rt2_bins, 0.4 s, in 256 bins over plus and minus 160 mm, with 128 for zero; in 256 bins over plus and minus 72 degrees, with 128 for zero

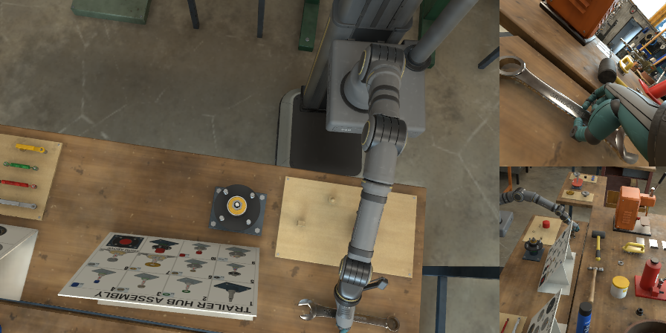R 713 -50 13, 5 11 -99, 99 -15 3, 9, tips 14 24 92, 15 54 91, 5 37 55. Base. Camera 606 -317 1172, -23 -1 -97, -8 100 1

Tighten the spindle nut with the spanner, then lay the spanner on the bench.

0 132 130 117 128 128 126 255 128 129 128 129 127 127 128 128 127 128 128 128
